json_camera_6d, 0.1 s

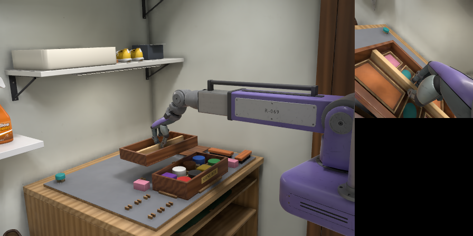R -71 111 1350, 3 98 22, -81 -10 57, 6, tips 15 38 121, 22 60 122, 5 58 123, -8 26 78, -16 30 59. Base. Camera 535, -3 -97 -22
{"arm": {"position": [-0.071, 0.111, 1.350], "rotation": [-0.579, 0.196, -0.792, -0.815, -0.103, 0.570], "gripper": 0.006, "thumb": [0.015, 0.038, 0.121], "index": [0.022, 0.060, 0.122], "middle": [0.005, 0.058, 0.123], "ring": [-0.008, 0.026, 0.078], "little": [-0.016, 0.030, 0.059]}, "base": [0.000, 0.000, 0.000]}

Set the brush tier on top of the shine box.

{"arm": {"position": [-0.072, 0.110, 1.351], "rotation": [-0.579, 0.196, -0.792, -0.815, -0.103, 0.570], "gripper": 0.000, "thumb": [0.020, 0.071, 0.102], "index": [0.020, 0.043, 0.116], "middle": [0.005, 0.040, 0.112], "ring": [-0.008, 0.026, 0.078], "little": [-0.016, 0.030, 0.059]}, "base": [-0.011, -0.002, 0.000]}
